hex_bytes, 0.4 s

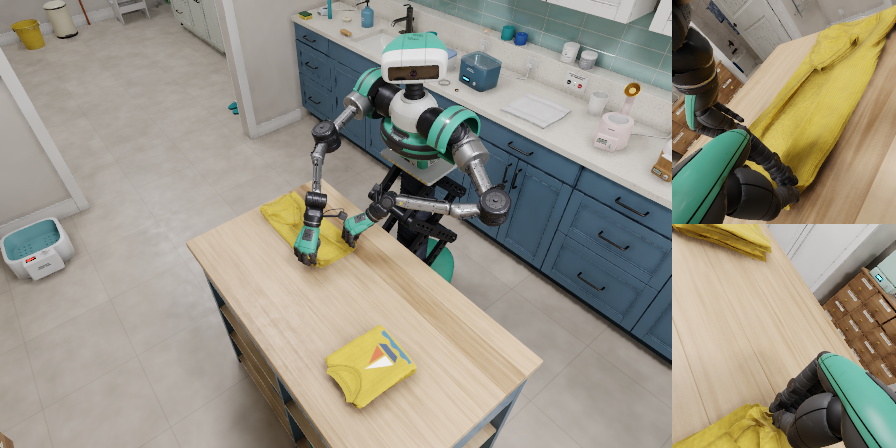R -132 1173 1033, 0 100 3, -35 3 -94, 0, tips 14 41 123, 22 48 125, 3 48 126, -13 47 121, -28 49 109. L 6 1171 1132, -10 99 -1, 99 10 13, 0, tips 17 -39 125, 22 -52 126, 9 -52 125, -12 -47 122, -28 -49 109. Base. Camera 1200, -3 69 72, 100 5 0

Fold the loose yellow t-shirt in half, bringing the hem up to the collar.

7AC7CA6997C28067FFFF58008008008008008008008008008008008008008008008527A669A800800800FEA800800800800800800800800800800800800800800800800800800
